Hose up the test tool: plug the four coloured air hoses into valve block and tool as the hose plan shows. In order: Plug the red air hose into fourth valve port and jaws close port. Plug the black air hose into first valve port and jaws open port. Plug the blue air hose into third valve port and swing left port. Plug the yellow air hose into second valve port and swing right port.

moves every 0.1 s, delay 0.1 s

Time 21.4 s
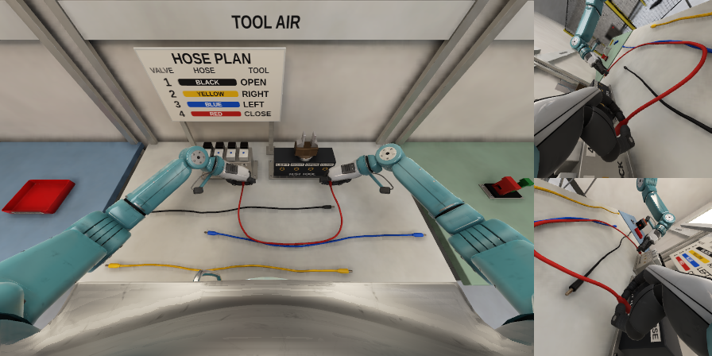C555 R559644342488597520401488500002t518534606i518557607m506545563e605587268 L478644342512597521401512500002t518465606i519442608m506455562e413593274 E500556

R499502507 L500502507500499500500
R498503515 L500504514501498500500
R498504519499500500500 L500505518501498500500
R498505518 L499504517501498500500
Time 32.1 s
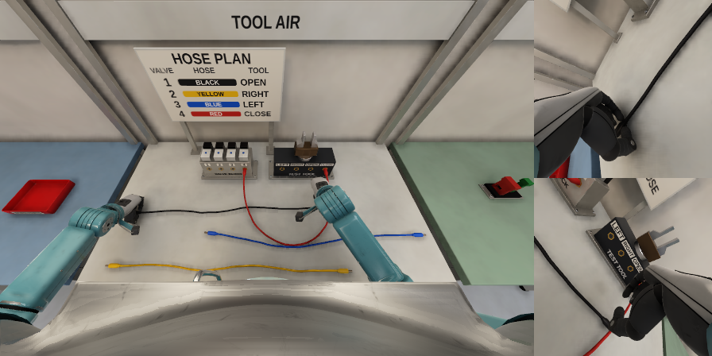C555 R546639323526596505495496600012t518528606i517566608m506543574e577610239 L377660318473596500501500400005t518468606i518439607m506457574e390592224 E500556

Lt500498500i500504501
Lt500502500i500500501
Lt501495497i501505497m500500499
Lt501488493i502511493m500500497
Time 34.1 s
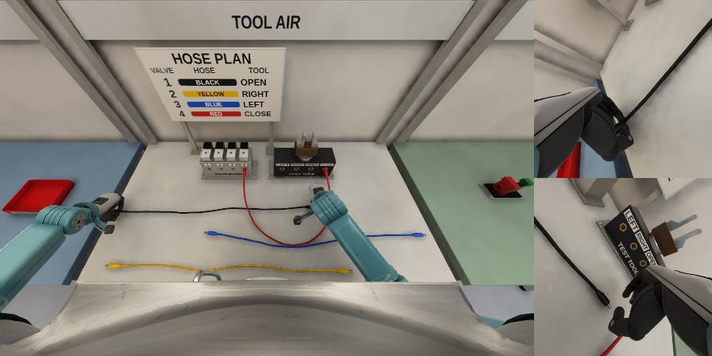C556 R547649323526596501495500600012t518528606i517566608m506543574e576610238 L361655317473596499501500400000t518462605i519444607m507455562e381583226 E500556

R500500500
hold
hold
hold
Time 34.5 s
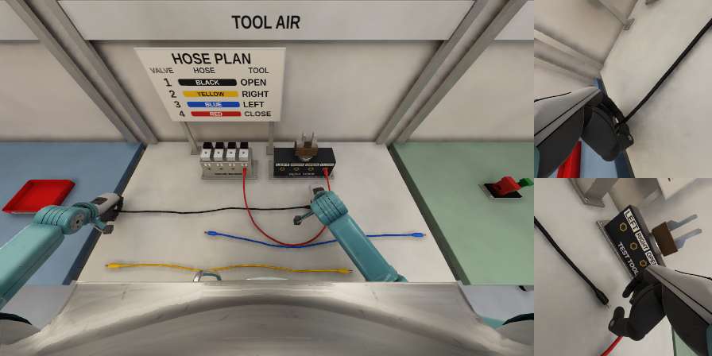C555 R547649323526596501495500600012t518528606i517566608m506543574e576610238 L361655317473596499501500400000t518462605i519444607m507455562e381583226 E500556

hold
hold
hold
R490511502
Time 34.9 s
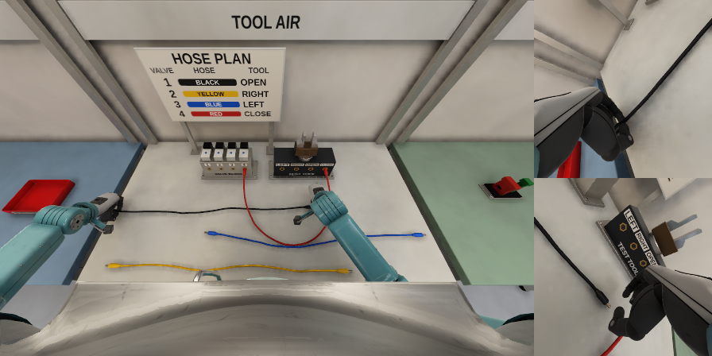C555 R547649323526596502495500600012t518528606i517566608m506543574e576610238 L361655317473596499501500400000t518462605i519444607m507455562e381583226 E500556

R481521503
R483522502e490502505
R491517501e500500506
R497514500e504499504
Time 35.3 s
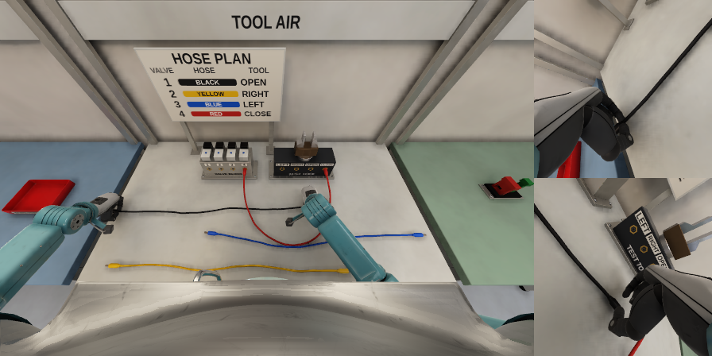C556 R541656324527596501495500600012t518528606i517566608m506543574e573611240 L361655317473596499501500400000t518462605i519444607m507455562e381583226 E500556

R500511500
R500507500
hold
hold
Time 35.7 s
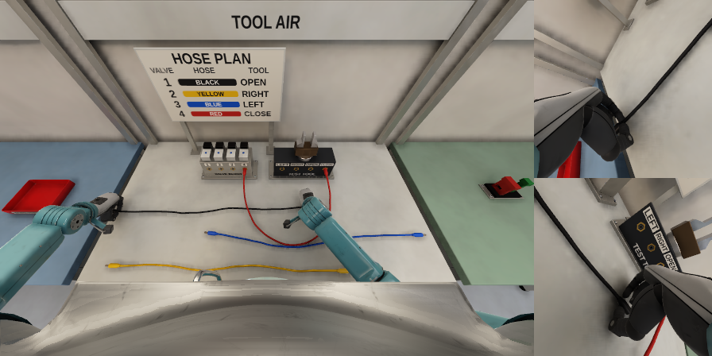C555 R540660325526596502495499600011t517528606i518565607m506543574e573611241 L361655317473596499501500400000t518462605i519444607m507455562e381583226 E500556

Rt500503500i500498501
Rt500505500i500496501
hold
Ri500496501
Rt500502500i500496501
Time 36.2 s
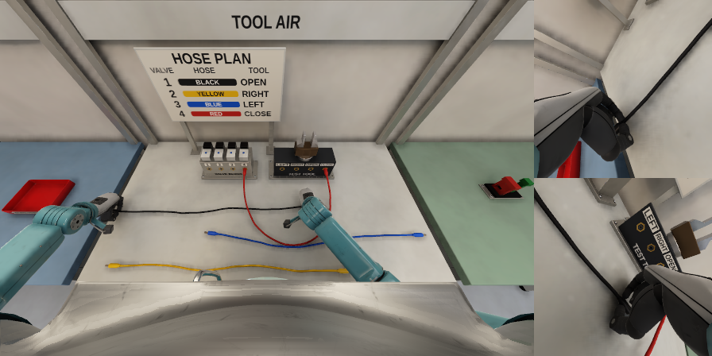C555 R540659325526596502495499600005t517532606i518562607m506543574e573611241 L361655317473596499502500400000t518462605i519444607m507455562e381583226 E500556

Rt500502500i500496501
Rt500502500i500496501
Rt500501499i500498499
Rt501508495i501492495m500500497
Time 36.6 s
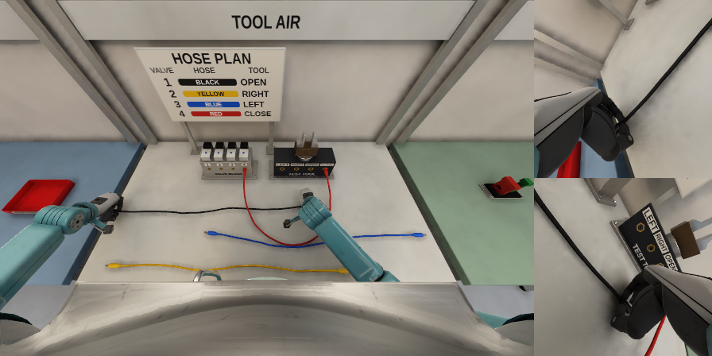C555 R540659325526596502495499600003t517533606i518559607m506543574e573611241 L361655317473596499501500400000t518462605i519444607m507455562e381583226 E500556

Rt502515491i503487491
Rt502515491i503486492m500500497
Rt502515492i503484492m500500497
Rt502515493m500500497
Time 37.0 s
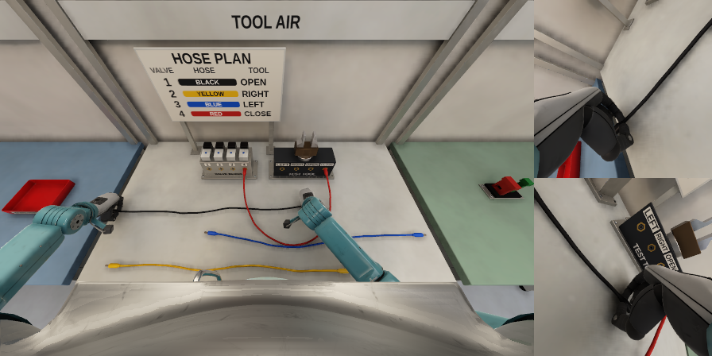C555 R540660325526596502495499600000t518536604i519558606m506543571e573611241 L361655317473596499502500400000t518462605i519444607m507455562e381583226 E500556

Rm500500497
Rm500500497
hold
R500500498499497500500m500500497 L500494501500501500500
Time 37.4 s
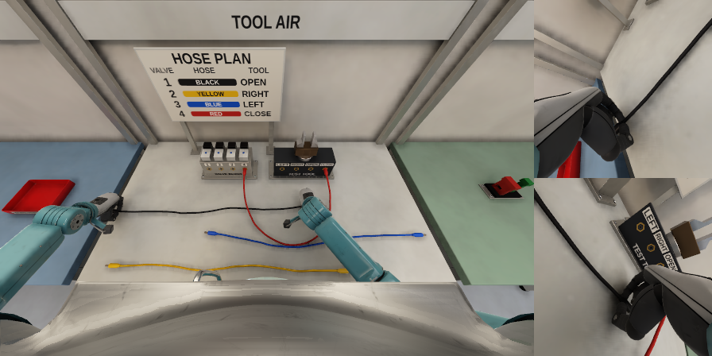C555 R540659325526596502495499600000t518536605i519558607m506544567e573611241 L361655317473596499501500400000t518462605i519444607m507455562e381583226 E500556

R500493499499494500500 L500483503500503500500
R500485501500490500500i503484490m500500497 L506475506500508499500
R501477504500486501500t502511494i502488492m500501498 L517474507500513498500e486479500
R501476504500483502500t501507497i501491495m500501498 L527478507501517498500
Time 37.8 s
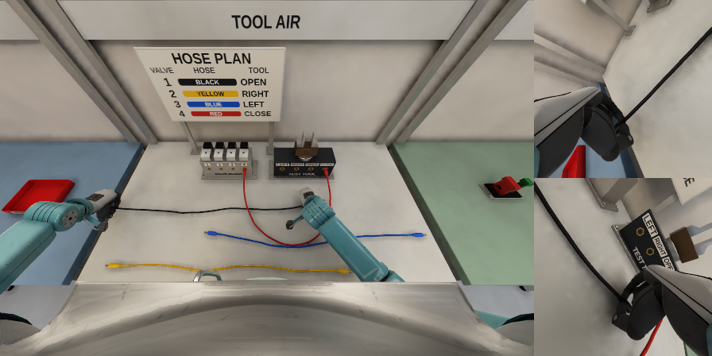C555 R540655325526597505484499599000t517536605i519558607m506544564e579609242 L363648318474597502493500400000t518462605i519444607m507455562e376576226 E500555

R502478504500483502500t501505498i501493496 L532485506501518498500
R502482504501483502500m500501499 L534489506501518498500t501493497i502509496
R503485504501483502500 L535490505500518498500
R503488504500483502500 L535490506500518498500i502508496
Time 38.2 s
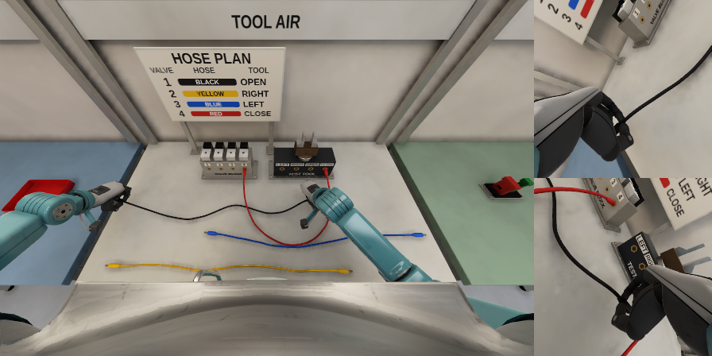C555 R541646327520597512457498590002t518535606i518558607m506545562e589605245 L379641322478597510465502406000t518462605i520445608m507455562e373569228 E500556

R504489505500483501500 L535490506500518498500
R504490505500483502500 L535491506501518498500
R503491505500483502500 L535491506501518498500i500508495
R503493505500483502500 L534490506501518498500
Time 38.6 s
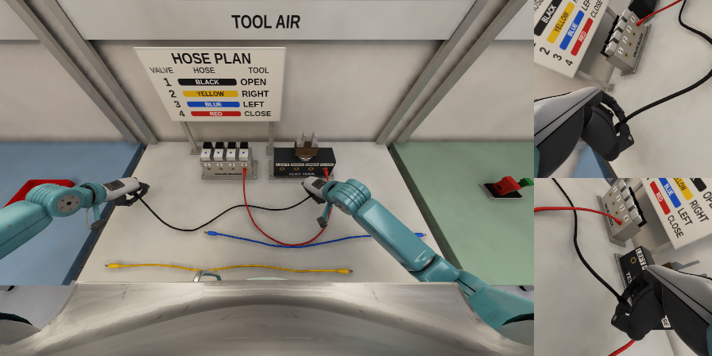C555 R542641329515597517436496577002t518534606i518558607m506545562e599599250 L394637324484597516441503419000t518463605i520445608m507455562e371567233 E500556

R503495506500483502500 L534490506500518498500
R504496506500483502500 L534492506500518498500
R504497507501483502500 L534494507500518498500
R503499508501483502500 L534497508501519498500
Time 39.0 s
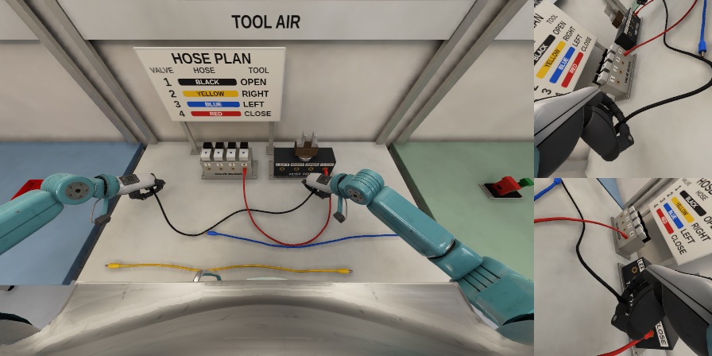C555 R543640332508598521419494558002t518534606i518558607m506545562e606593255 L408633327491598519422505437000t518463605i519445608m507455562e373570238 E500555

R502501509500483502500 L533500509501518498500
R502503509500483502500 L532504510500518498500
R503504509500483502500 L531508511500518498500
R503505509500483502500 L531511512501518498500t501492496i502509495
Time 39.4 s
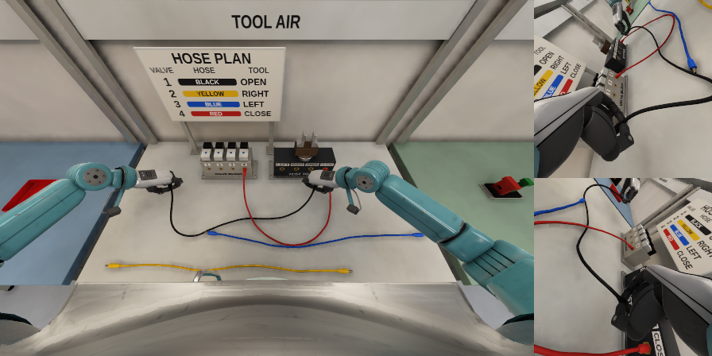C555 R544641336500598522407492536002t518534606i518558607m506545562e609587261 L423635332499598522408508460000t518463605i519445608m507455562e379578247 E500556

R502505510500483502500 L530513512501518498500t501490496i502511494m500500501
R501505510501483501500 L530515513500518498500t501488494i501512492
R502505510501483501500 L530516513500518498500t502486493i501514491
R502505509500484502500 L528514512501516498500t502484492i503515490
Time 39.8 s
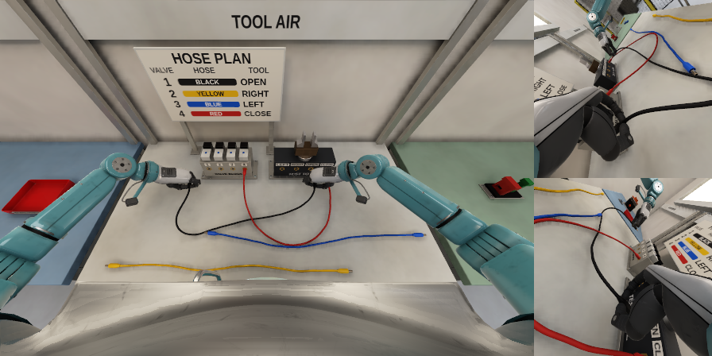C555 R545642340493597522402490516002t518534606i518558607m506545562e606586268 L434640336507597521402510483000t518462605i520445608m507455563e390586259 E500556

R501504507500487501500 L522510509501513499500t502483490i502517488
R500502505501492501500 L514507505500508500500t502485492i503516490
L506503502500504500500t502487493i503514491m500500499
R500500500500499500500 Lt502491496i502510494
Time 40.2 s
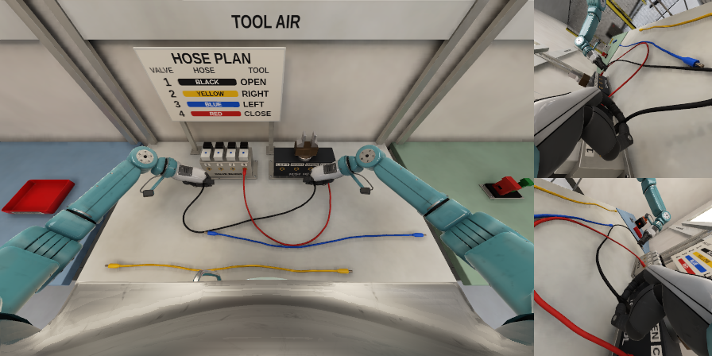C556 R545644342488597521401487500002t518534606i518558607m506545562e602586272 L443644340512597521401512500000t517462605i519445608m507455563e396588266 E500556

Lt501493497i501508495
hold
hold
hold
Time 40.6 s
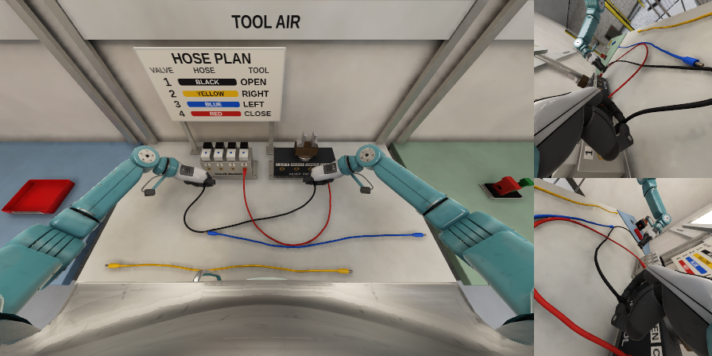C555 R545644342488597521401488499002t518534606i518558607m506545562e602586272 L443644340512597521401512500000t517462606i519445608m507455562e396588266 E500556

hold
L499501500
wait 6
R500502507 L500501507498498500500
R499504515500499500500 L500503514496497500500
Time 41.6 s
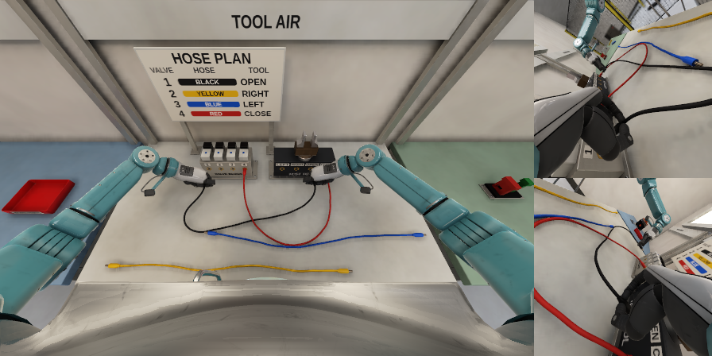C555 R545644342488597521401488500002t518534606i518558607m506545562e601586273 L442644340512597520401512500000t517462606i519445608m507455562e397588267 E500555

R499504519 L500505518495497500500
R499504517501499500500 L500505518496497501500
R499502512 L500502513
R500501508 L500500508499499500500
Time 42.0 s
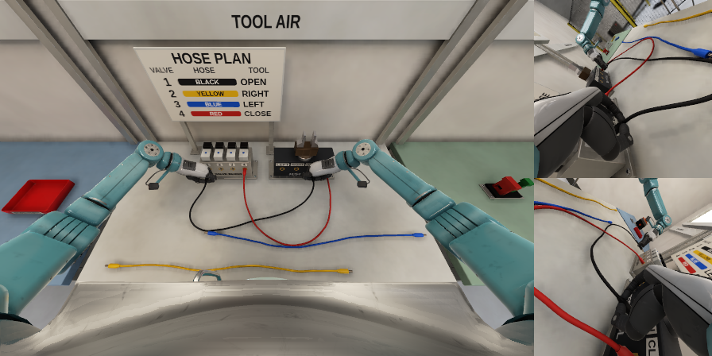C556 R544646350487597521401487498002t518534606i518558607m506545562e595586278 L442646347510598515401511494000t517462606i519445608m507455562e403587274 E500555

R500500506 L499500506500499500500
R500500506 L500500505
R500500507501500499500 L500500505
R501499507502500500500 L500500504
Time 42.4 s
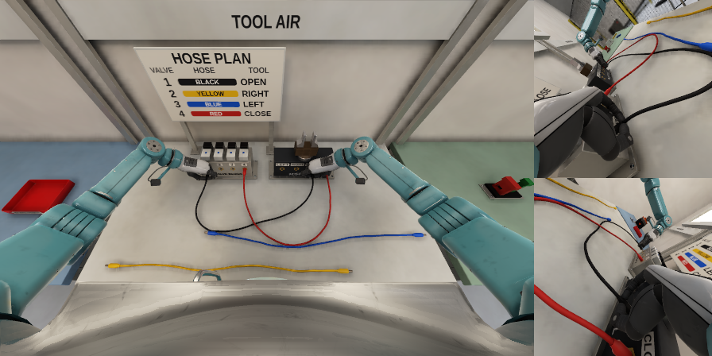C555 R544646353488597522401488498002t518534606i518558607m506545562e593585280 L442646350510598515401511494000t517462606i519445608m507455562e404586276 E500555

R502499508503501500500i502492495 L500500503
R502499509503501500500t501509496i502490494 L500500504
R502499511504501500500t500511496i502489493 L500500505t501490495i502511494m500500501
R502499512504501500500t500512495i502487492 L499500505t502488494i503512493
